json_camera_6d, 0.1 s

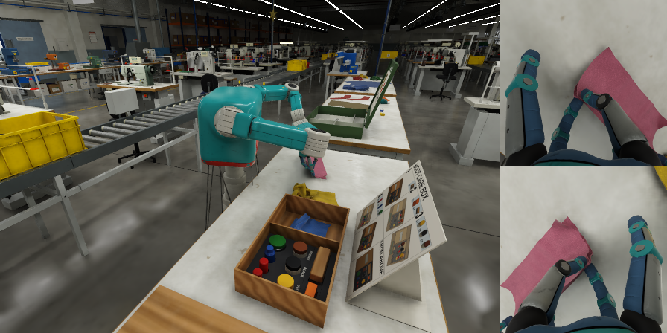R 305 4 1278, 32 87 39, -94 24 23, 0, tips 0 -3 124, 76 0 122, 0 10 124, -75 0 122. L 330 -94 1486, 32 87 38, 94 -25 -23, 1, tips 0 4 125, 75 0 122, 0 -10 124, -75 0 122. Base. Camera 616, -1 -90 -43
{"right": {"position": [0.305, 0.004, 1.278], "rotation": [-0.107, 0.438, -0.892, -0.942, 0.243, 0.232], "gripper": 0.000, "thumb": [0.000, -0.003, 0.124], "index": [0.076, 0.000, 0.122], "middle": [0.000, 0.010, 0.124], "ring": [-0.075, 0.000, 0.122]}, "left": {"position": [0.330, -0.094, 1.486], "rotation": [0.103, -0.433, 0.895, 0.941, -0.248, -0.228], "gripper": 0.001, "thumb": [0.000, 0.004, 0.125], "index": [0.075, 0.000, 0.122], "middle": [0.000, -0.010, 0.124], "ring": [-0.075, 0.000, 0.122]}, "base": [0.000, 0.000, 0.000]}

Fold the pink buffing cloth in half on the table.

{"right": {"position": [0.296, 0.012, 1.283], "rotation": [-0.107, 0.440, -0.891, -0.939, 0.249, 0.235], "gripper": 0.000, "thumb": [0.000, 0.012, 0.115], "index": [0.076, 0.000, 0.122], "middle": [0.000, -0.011, 0.112], "ring": [-0.075, 0.000, 0.122]}, "left": {"position": [0.322, -0.085, 1.491], "rotation": [0.102, -0.435, 0.895, 0.939, -0.255, -0.231], "gripper": 0.000, "thumb": [0.000, -0.012, 0.115], "index": [0.075, 0.000, 0.122], "middle": [0.000, 0.010, 0.112], "ring": [-0.075, 0.000, 0.122]}, "base": [0.000, 0.000, 0.000]}
